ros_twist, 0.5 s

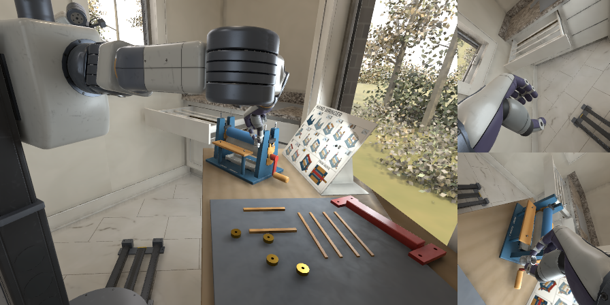R 420 -441 1030, 24 -16 -96, 57 82 0, 6, tips 15 32 125, 15 63 125, 7 45 64, -10 42 58, -22 41 52. L 471 350 1219, 0 0 -100, -98 -20 0, 42, tips 15 -18 125, 21 -75 125, 4 -76 125, -12 -76 122, -27 -78 109. Base. Camera -301 -707 1258, 83 43 -35, 47 -88 4

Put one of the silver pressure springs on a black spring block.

right_twist: {linear: {x: 0.150, y: 0.167, z: 0.058}, angular: {x: 0.00, y: 0.00, z: 0.20}}
right_gripper: {position: 0.000}
right_thumb: {thumb_x: 0.000, thumb_y: 0.000, thumb_z: 0.000}
right_index: {index_x: 0.000, index_y: 0.000, index_z: 0.000}
right_middle: {middle_x: 0.000, middle_y: 0.000, middle_z: 0.000}
right_ring: {ring_x: 0.000, ring_y: 0.000, ring_z: 0.000}
right_little: {little_x: 0.000, little_y: 0.000, little_z: 0.000}
left_twist: {linear: {x: 0.000, y: 0.000, z: 0.000}, angular: {x: 0.00, y: 0.00, z: 0.00}}
left_gripper: {position: 0.042}
left_thumb: {thumb_x: 0.000, thumb_y: 0.000, thumb_z: 0.000}
left_index: {index_x: 0.000, index_y: 0.000, index_z: 0.000}
left_middle: {middle_x: 0.000, middle_y: 0.000, middle_z: 0.000}
left_ring: {ring_x: 0.000, ring_y: 0.000, ring_z: 0.000}
left_little: {little_x: 0.000, little_y: 0.000, little_z: 0.000}
cmd_vel: {linear: {x: 0.000, y: 0.000}, angular: {z: 0.000}}
